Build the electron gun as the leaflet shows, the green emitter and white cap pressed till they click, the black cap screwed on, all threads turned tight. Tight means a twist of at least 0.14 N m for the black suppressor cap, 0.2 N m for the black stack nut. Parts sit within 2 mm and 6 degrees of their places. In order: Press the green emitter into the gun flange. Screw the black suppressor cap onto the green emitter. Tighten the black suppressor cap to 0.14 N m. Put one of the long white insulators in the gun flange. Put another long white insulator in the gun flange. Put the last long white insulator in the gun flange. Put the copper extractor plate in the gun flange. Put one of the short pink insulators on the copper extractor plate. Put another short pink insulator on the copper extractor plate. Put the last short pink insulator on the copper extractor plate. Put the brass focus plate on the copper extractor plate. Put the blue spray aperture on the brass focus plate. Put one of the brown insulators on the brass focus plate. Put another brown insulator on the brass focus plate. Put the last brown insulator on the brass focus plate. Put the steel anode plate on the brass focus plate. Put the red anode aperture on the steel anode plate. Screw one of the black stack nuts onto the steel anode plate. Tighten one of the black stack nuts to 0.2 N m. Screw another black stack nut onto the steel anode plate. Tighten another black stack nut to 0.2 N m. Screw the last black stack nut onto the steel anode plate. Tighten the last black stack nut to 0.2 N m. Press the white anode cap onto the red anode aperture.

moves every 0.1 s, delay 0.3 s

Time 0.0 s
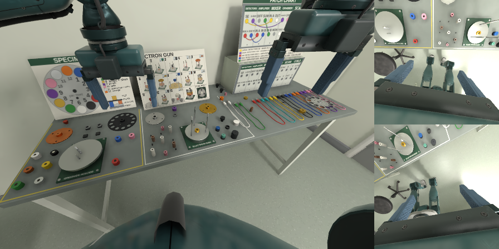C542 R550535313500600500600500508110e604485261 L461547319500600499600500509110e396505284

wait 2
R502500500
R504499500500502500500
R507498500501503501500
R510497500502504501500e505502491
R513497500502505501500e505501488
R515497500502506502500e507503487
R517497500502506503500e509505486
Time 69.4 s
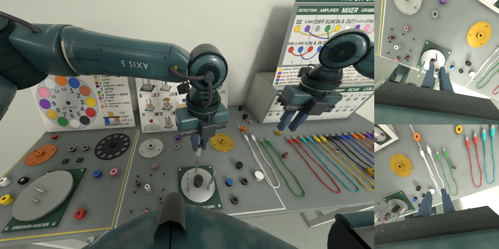C542 R573572324499600499600501492023e624530270 L505574307500600499596500528014e430512302

L500539499
L500542499
L500539500
L500532500e504512503
L500524500e503508502
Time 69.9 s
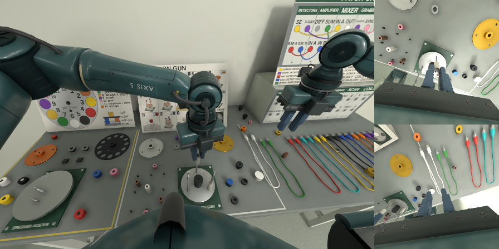C542 R573572324499600499600501492023e624530270 L505588307500600499596500528014e430518304

L500514500
L500507500500500500510
L500503500
hold
L500500500
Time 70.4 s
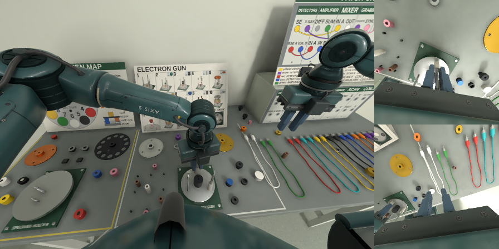C542 R573572324499600500600501492023e624530270 L505601307500600499596500528013e432525306

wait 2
L500491500
L500479500
L500465500
L500458500
L500460500
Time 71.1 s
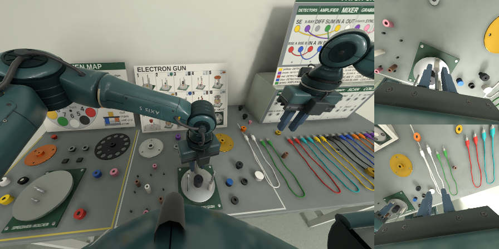C542 R573572323499600499600501492023e624530270 L505600307500600499596500529023e432525306

L498469500
L492480498
L483490494
L467500489
L455509485500500500503e456500489
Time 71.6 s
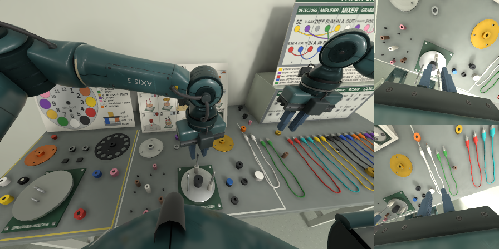C542 R573572324499600499600501492023e624530271 L504581307500600500596500528023e430516303

L450516483
L451520483
L453525483
L456529484
L465530487
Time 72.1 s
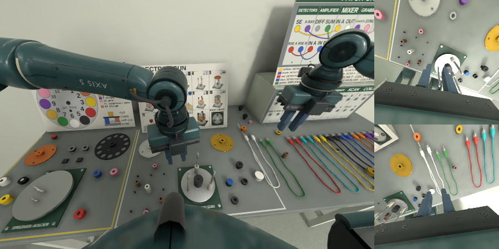C542 R573572324499600499600501492023e624530270 L487582301501600500596499528026e412515298

L476528492499500500503e481514490
L488522496
L495515498
L499508499
hold
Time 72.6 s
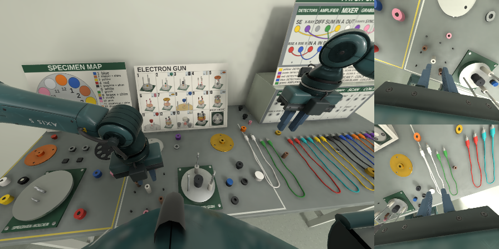C542 R573572324499600499600501492023e624530270 L467597294501600500596499528030e393524290

hold
hold
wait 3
L499508501
L499515501
L499517501
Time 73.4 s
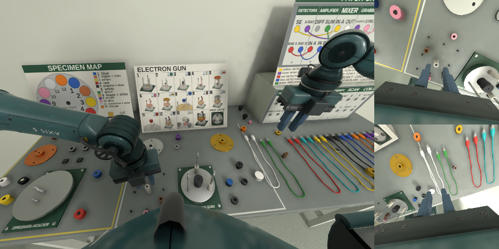C542 R573572324499600499600501492023e624530270 L465601294501600499596500528029e393526290

L500513500501499500500
L500508500
hold
hold
L500500500500500500470
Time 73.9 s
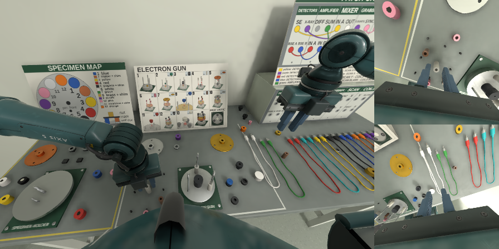C542 R573572324499600499600501492023e624530270 L465607294500600499596500529029e393530291

hold
hold
hold
hold
hold
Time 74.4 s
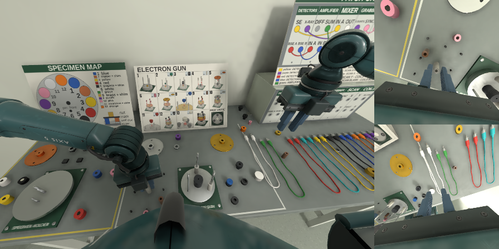C542 R573572324499600499600501492023e624530270 L465608294500600500596500529016e393530292

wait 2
L501492500
L503483500
L508471499
L516462499e513476503
L523457499e520472506
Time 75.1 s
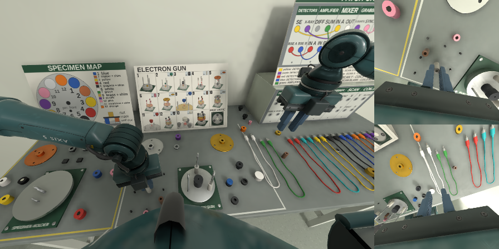C542 R573572324499600499600501492023e624530270 L465606294500600500596500529014e393529291

L529458498e525474508
L532461498e530475508
L535464498e533479509
L536467498e534481508
L536472497500500500500
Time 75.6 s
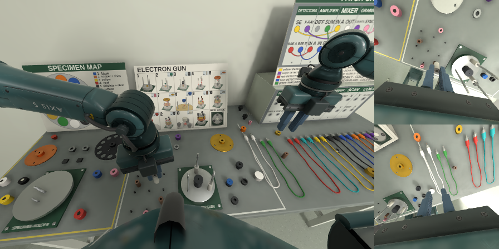C542 R573572324499600499600501492023e624530270 L476586293500600500596500529014e400518293

L532480498
L526489498
L516498499
L508504500
hold
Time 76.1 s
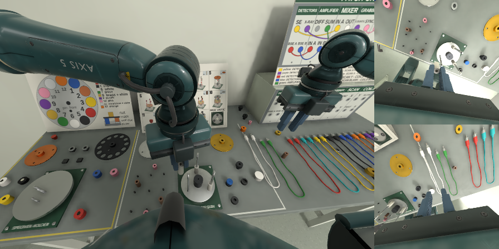C542 R573572324499600499600501492023e624530271 L494571292500600500596500529014e418508297

L501502500
hold
L500500500
hold
hold
hold
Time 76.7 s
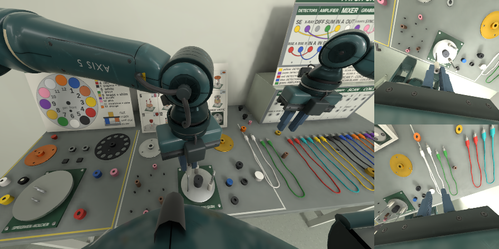C542 R573572324499600499600501492023e624530270 L497572292500600500596500529014e423508299

L500501500
L500503500
L499504500
L500504500
L500504500
L500504500
hold
L500501500
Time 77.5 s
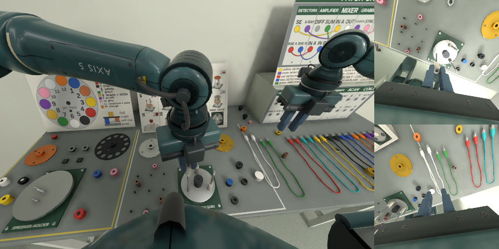C542 R573572324499600499600501492023e624530270 L497573292500600500596500529014e423508299

hold
hold
hold
L500507500
L500517500
L500529500
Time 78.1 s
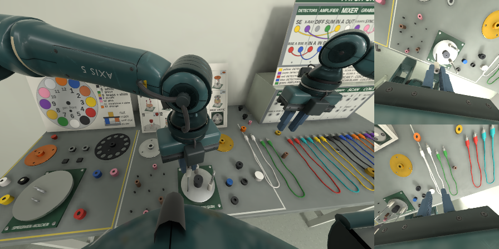C542 R573572324499600499600501492023e624530270 L497574292500600500596500529014e423509299

L500538500e506515507
L500542500
L500539500
L500531499
L500523500
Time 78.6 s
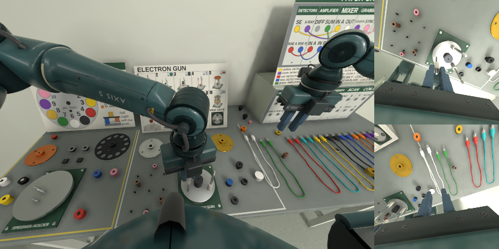C542 R573572324499600499600501492023e624530270 L497588292500600500596500529014e425514302

L500514500
L500507500500500500510
L500503500
hold
hold
